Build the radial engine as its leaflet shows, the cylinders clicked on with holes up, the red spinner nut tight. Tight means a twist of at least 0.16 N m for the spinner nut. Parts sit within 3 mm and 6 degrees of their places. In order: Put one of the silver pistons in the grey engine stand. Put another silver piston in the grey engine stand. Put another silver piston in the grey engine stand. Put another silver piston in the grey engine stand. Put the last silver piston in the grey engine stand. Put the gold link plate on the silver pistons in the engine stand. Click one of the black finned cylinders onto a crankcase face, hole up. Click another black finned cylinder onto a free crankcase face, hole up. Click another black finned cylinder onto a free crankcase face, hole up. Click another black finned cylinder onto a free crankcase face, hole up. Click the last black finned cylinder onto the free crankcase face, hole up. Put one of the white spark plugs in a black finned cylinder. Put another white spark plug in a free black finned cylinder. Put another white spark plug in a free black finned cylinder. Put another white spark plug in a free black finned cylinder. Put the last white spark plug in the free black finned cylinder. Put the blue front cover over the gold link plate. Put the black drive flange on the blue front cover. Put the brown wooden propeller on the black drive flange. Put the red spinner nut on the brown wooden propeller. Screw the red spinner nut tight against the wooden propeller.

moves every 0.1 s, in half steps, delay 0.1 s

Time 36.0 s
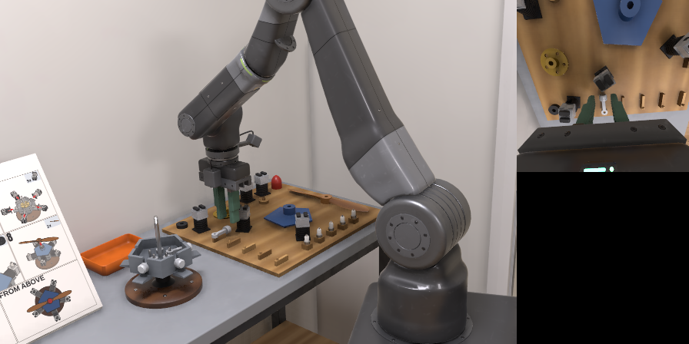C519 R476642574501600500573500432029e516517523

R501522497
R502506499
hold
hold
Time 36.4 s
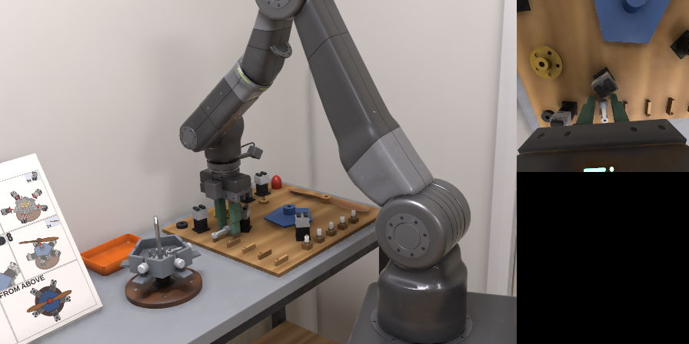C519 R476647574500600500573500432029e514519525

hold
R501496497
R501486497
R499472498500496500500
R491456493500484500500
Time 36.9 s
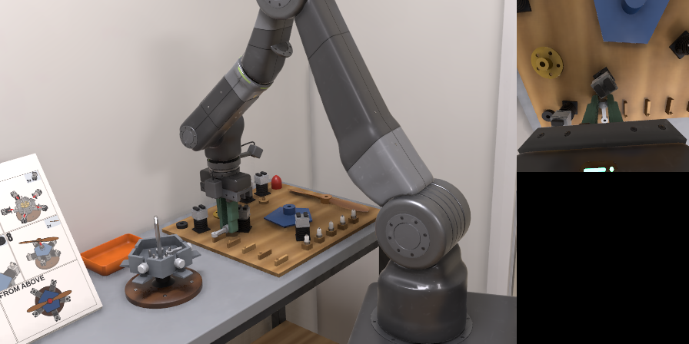C519 R476646573500600500573500432016e515518524

R479446484500468500500
R459446470499442498500
R443452461500418500500
R435462455500406500500
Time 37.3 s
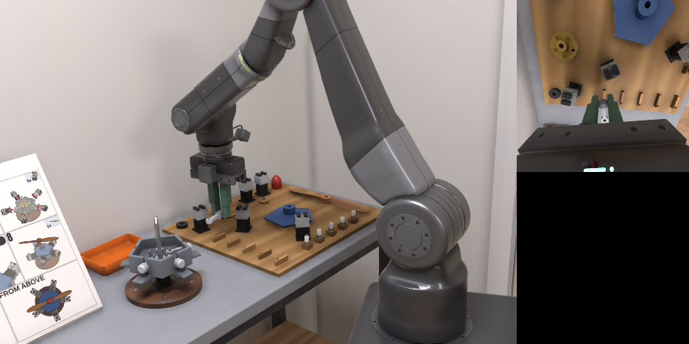C519 R471636570500600500588500452016e518515519

R432468452498402501500
R432474446498400501500
R431478440500398500500
R432480429500400500500
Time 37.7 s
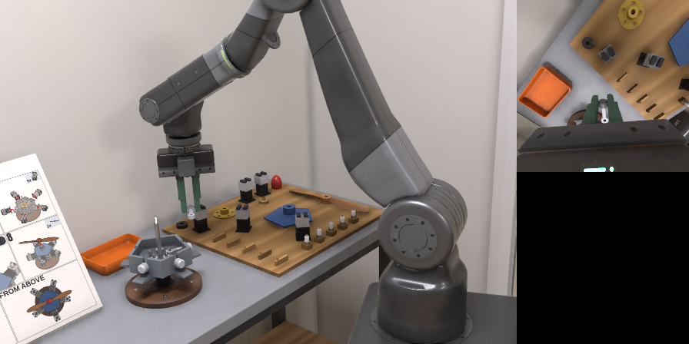C519 R457629560500600500598500521016e514515513

R434484418500402500500
R441490407498408501500
R448496402498416501500
R453502406500428500500
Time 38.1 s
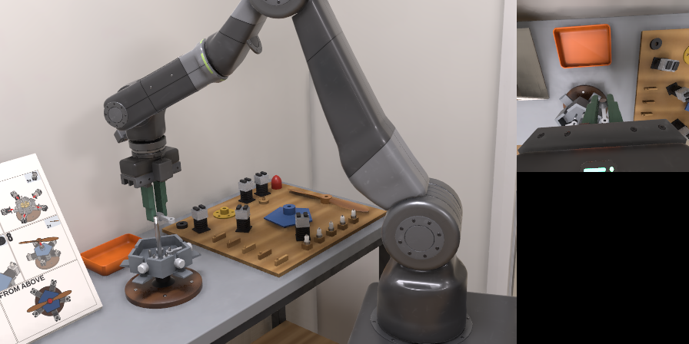C519 R442626543500600500559500581016e510516506

R462508418500440500500
R473514442498458501500
R485518465499474503500
R494512483499488503500
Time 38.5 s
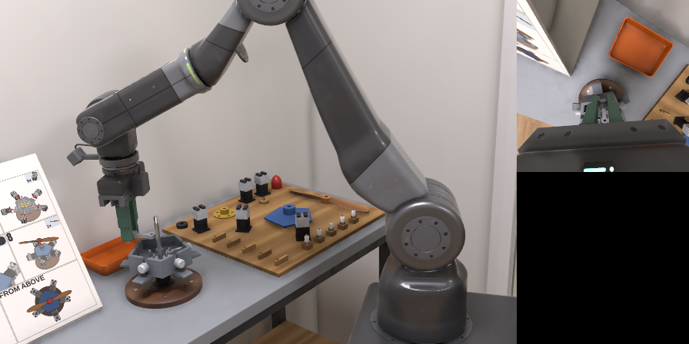C519 R434627526501600500518500598016e505517499

hold
R503498501500500500500
R503498501
R503500501
R503508501
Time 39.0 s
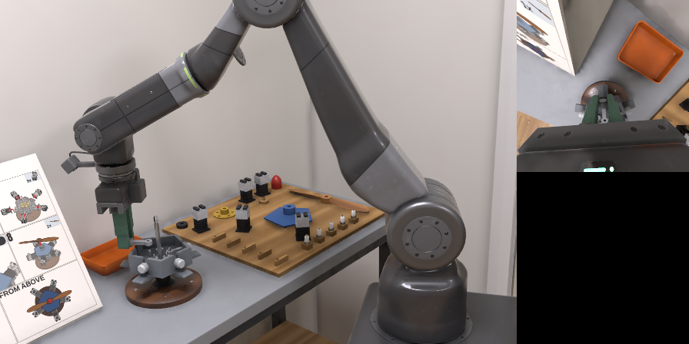C519 R433629524500600500512500599016e504518498

R503514501498500501500
R503518501
R503518501
R502520499
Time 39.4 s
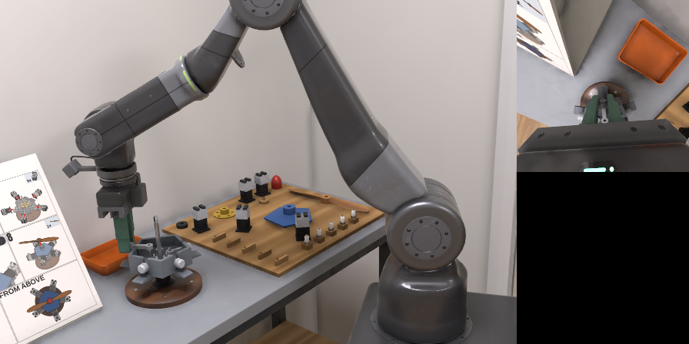C519 R433632524500600499512501599016e503519499

R502518499
R502510499
hold
R503500501
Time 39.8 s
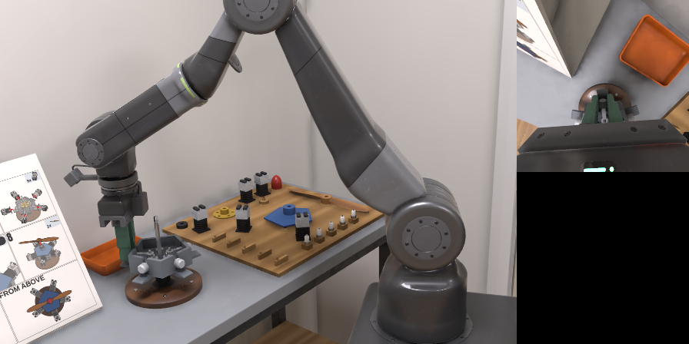C519 R433636524500600499512501599016e501520499

hold
R503500501500500500515
R502500499500500500510
hold
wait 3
